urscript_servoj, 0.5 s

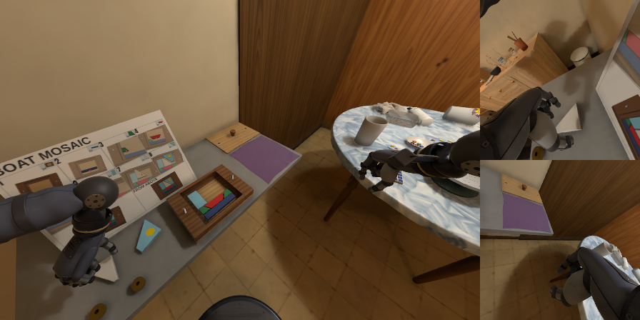R joints 108 94 -93 133 75 -73 42, 417 -358 174, 0 0 -100, 100 0 0, 15, tips 15 26 124, 15 68 125, 7 44 74, -10 40 66, -21 39 59. L joints 81 79 -95 135 96 -114 -151, 252 365 45, 0 0 -100, 87 -50 0, 42, tips 15 -8 124, 15 -85 126, 6 -44 74, -10 -40 66, -21 -40 59. Torso joints 605. Base. Camera 133 0 522, 73 0 -68, -1 -100 0
servoj([1.8773, 1.6350, -1.6183, 2.3292, 1.3109, -1.2779, 0.7276]) # right
rq_move(215) # right
set_thumb([0.015, 0.026, 0.124]) # right
set_index([0.015, 0.068, 0.125]) # right
set_middle([0.007, 0.044, 0.074]) # right
set_ring([-0.010, 0.040, 0.066]) # right
set_little([-0.021, 0.039, 0.059]) # right
servoj([1.4181, 1.3789, -1.6658, 2.3501, 1.6829, -1.9910, -2.6331]) # left
rq_move(144) # left
set_thumb([0.015, -0.008, 0.124]) # left
set_index([0.015, -0.085, 0.126]) # left
set_middle([0.006, -0.044, 0.074]) # left
set_ring([-0.010, -0.040, 0.066]) # left
set_little([-0.021, -0.040, 0.059]) # left
set_torso([0.605])
set_base([0.000, 0.000, 0.0000])

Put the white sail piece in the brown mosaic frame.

set_index([0.015, 0.067, 0.125]) # right
set_middle([0.006, 0.044, 0.074]) # right
servoj([1.3979, 1.3726, -1.6775, 2.3411, 1.6573, -1.9747, -2.6372]) # left
rq_move(163) # left
set_thumb([0.015, -0.013, 0.124]) # left
set_index([0.015, -0.083, 0.126]) # left
set_base([0.000, 0.000, -0.0002])
